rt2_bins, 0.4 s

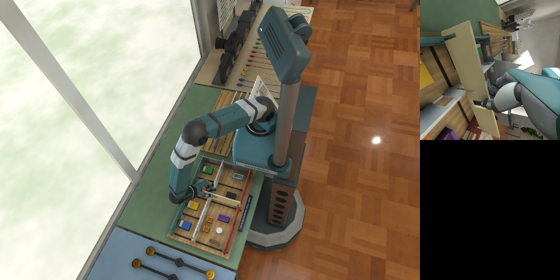R 228 287 907, -57 -3 -82, 8 -100 -2, 0, tips 17 39 125, 23 55 125, 4 54 126. Base. Camera -114 767 2203, 29 -50 -82, -93 -34 -12

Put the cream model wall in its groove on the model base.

0 128 128 121 128 128 128 255 128 128 128 128 128 128 128 128 128 128 128 128
